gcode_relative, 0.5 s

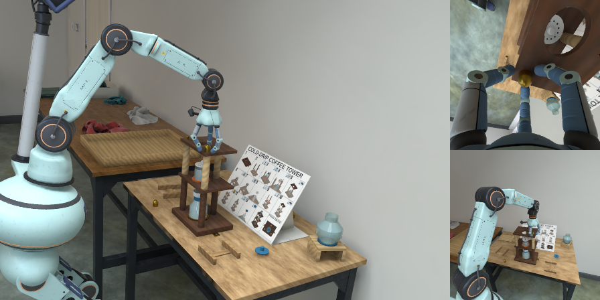R 464 -173 348, 1 0 -100, 99 -16 1, 38, tips 0 -27 146, 23 13 146, -24 14 147. Base. Camera -340 -1540 839, 52 80 -30, 85 -52 9

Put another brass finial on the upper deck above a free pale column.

G91 G1 X-13.9 Y18.3 Z40.4 A0.0 B0.0 C0.0 S43.6
M100 (thumb) 0.0 -2.7 0.0
M100 (index) 2.0 1.2 -0.1
M100 (middle) -2.4 1.1 0.0
